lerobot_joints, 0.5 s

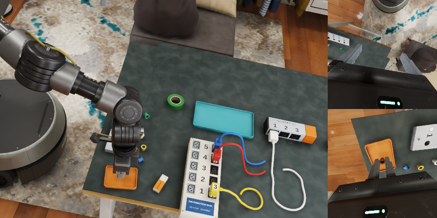R joints 93 45 -122 50 -67 20 99, 582 -562 41, 0 0 -100, 0 100 0, 17. L joints 140 -5 -127 102 -39 41 -160, 457 -3 289, 0 0 -100, 0 100 0, 110. Torso joints 629. Camera 585 -1223 1113, 8 65 -75, 99 3 14
{"right_j1.pos": 92.6, "right_j2.pos": 44.8, "right_j3.pos": -121.8, "right_j4.pos": 49.9, "right_j5.pos": -67.3, "right_j6.pos": 20.3, "right_j7.pos": 98.7, "right_grip.pos": 15, "left_j1.pos": 139.7, "left_j2.pos": -5.5, "left_j3.pos": -126.6, "left_j4.pos": 101.8, "left_j5.pos": -38.9, "left_j6.pos": 40.7, "left_j7.pos": -160.1, "left_grip.pos": 100, "t1.pos": 628.9}

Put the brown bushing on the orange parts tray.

{"right_j1.pos": 90.2, "right_j2.pos": 44.2, "right_j3.pos": -121.4, "right_j4.pos": 48.3, "right_j5.pos": -65.6, "right_j6.pos": 20.3, "right_j7.pos": 98.5, "right_grip.pos": 0, "left_j1.pos": 139.7, "left_j2.pos": -5.6, "left_j3.pos": -126.6, "left_j4.pos": 101.7, "left_j5.pos": -38.9, "left_j6.pos": 40.8, "left_j7.pos": -160.2, "left_grip.pos": 100, "t1.pos": 628.9}
